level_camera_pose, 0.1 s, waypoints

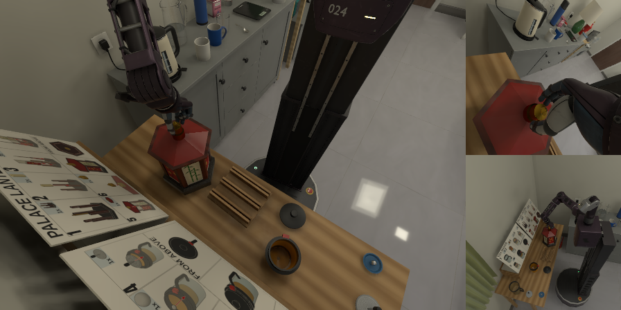R -153 473 398, -5 98 -20, 22 21 95, 37, tips 12 14 104, 20 64 105, 5 64 105, -8 34 55, -18 33 50. Base. Camera 732, 1 84 54, 100 -1 0
R462618350495598480522521595037t500500500i500500500m500500500r500500500l500500500 B500500500

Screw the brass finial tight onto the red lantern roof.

R462618349496598480523521595028t500505500i500495500m500495500l500500499
